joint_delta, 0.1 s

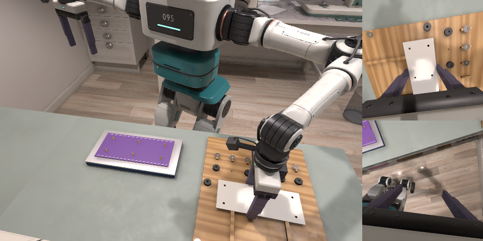R joints 118 80 -88 128 -66 110 -127, 299 -329 230, 0 0 -100, 0 -100 0, 128. L joints 100 79 -111 97 -89 78 -50, 412 472 28, 0 0 -100, -92 -39 0, 89. Torso joints 319. Base. Camera 766 479 587, -61 -42 -67, -57 82 0

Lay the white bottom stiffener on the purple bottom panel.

L507503507503502514500494 B500500500
